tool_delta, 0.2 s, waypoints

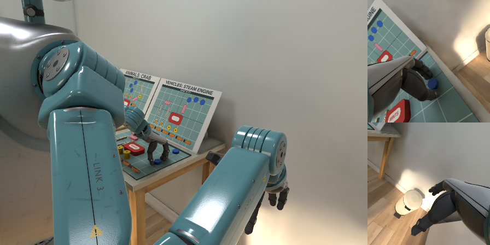R 188 357 423, 0 100 0, 71 0 70, 96, tips 15 -12 123, 21 106 124, 4 106 125. L -84 481 867, 0 100 0, -70 0 -71, 41, tips 15 -19 124, 24 -74 125, 6 -75 126. Base. Camera 1242, 2 34 94, 100 -4 0

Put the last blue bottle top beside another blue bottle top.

R500500500 L500499501500500500491t500496500i500505500m500506500 B500500500
